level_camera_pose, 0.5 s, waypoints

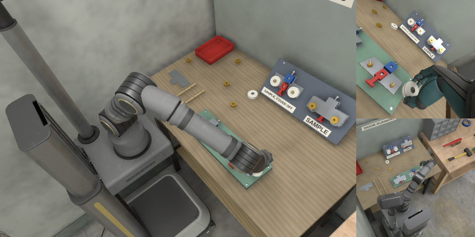R 111 809 418, -15 99 0, 81 13 58, 34, tips 13 15 104, 18 62 105, 3 61 105. Base. Camera 891, -13 77 62, 99 17 0
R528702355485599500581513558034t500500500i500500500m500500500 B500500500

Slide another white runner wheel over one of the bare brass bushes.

R525706363479598500579517558019t502530491i499481495m501489497
